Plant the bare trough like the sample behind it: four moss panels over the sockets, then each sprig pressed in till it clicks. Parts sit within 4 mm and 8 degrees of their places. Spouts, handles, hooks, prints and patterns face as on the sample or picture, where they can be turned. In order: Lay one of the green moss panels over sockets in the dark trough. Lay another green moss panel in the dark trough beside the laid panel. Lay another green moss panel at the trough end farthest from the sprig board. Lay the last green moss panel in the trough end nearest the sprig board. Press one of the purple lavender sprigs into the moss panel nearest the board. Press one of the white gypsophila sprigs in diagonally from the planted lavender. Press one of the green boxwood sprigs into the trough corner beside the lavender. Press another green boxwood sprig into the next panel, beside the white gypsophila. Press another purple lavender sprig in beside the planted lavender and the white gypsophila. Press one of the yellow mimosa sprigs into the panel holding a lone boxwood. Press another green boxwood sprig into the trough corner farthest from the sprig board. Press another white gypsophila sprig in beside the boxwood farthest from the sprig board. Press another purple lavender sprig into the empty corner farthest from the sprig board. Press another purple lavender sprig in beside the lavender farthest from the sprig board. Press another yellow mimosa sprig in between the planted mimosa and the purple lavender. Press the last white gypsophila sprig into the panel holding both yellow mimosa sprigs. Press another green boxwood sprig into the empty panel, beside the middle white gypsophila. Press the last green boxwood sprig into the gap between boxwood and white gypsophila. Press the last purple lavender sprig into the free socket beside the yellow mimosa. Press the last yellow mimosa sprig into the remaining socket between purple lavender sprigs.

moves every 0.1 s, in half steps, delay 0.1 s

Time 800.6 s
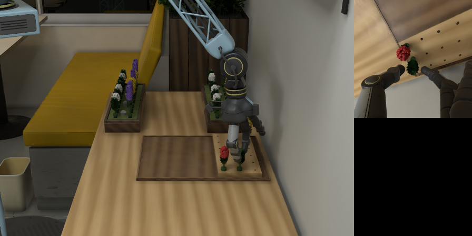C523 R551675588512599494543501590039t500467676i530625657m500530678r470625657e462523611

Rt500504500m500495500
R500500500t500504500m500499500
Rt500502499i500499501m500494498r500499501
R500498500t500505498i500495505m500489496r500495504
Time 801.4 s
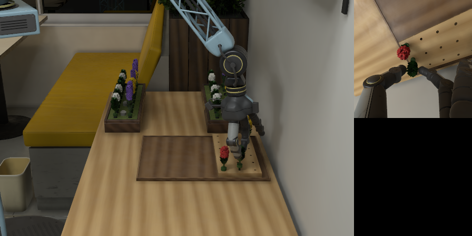C523 R551669589512599494543500590028t500472675i530612667m500523677r470617663e461519612

R496406544500488500500t500509498i500497502r500492506
R493412569500482500500m500487496r500492505
R492432590502476501500i500502499r500492505
R492450603501472503500
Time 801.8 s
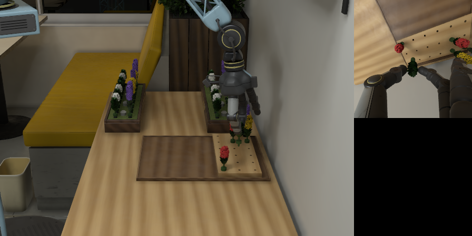C523 R549652601514599495532500595026t500473675i530605672m500523677r470607670e458503617

R489472611501470503500t500508498r500493504
R489482616500468500500
R489488616500468500500
R490490619500468500500r500496502
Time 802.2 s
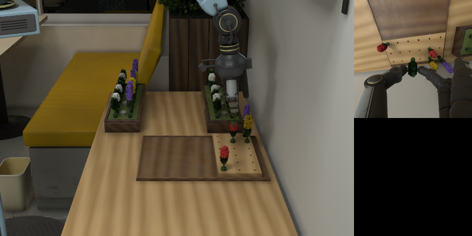C523 R547648621514599498514500599026t500473675i530608670m500522677r470601674e457497623

R489490616502470501500
R488490618502470501500
R487490615502468501500r500498501
R491490617500468500500
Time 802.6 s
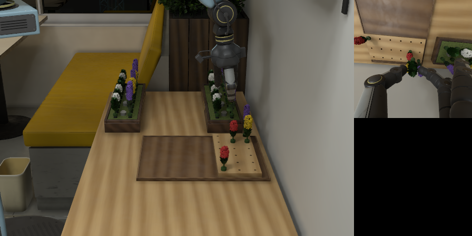C523 R545646648514599501489500599026t500474675i530608670m500522677r470598675e457492634

R491490617500468500500
R489488616500468500500
R489490616502468501500
R489490616502470501500
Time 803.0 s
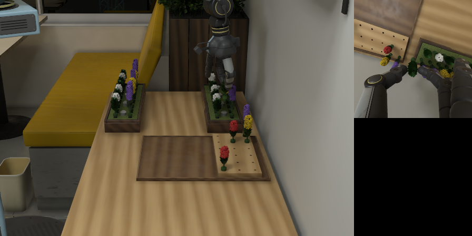C523 R543644668513599504470500595026t500474675i530608670m500522677r470597676e457491642

R489492616502470501500
R491490617500468500500
R489490616500468500500
R490488619500468500500
